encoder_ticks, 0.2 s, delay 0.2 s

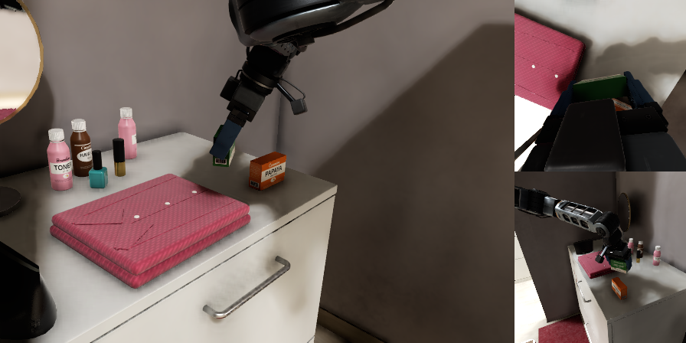R joints -24 70 98 81 135 83 81, 950 -117 877, 35 24 -91, 56 -83 0, 84. Torso joints 421. Camera 434 451 1139, 56 -74 -38, -78 -63 6
1779,2842,3158,2970,3578,2989,2974,84,421

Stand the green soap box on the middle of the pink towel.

1718,2836,3151,2989,3571,3067,2844,74,421
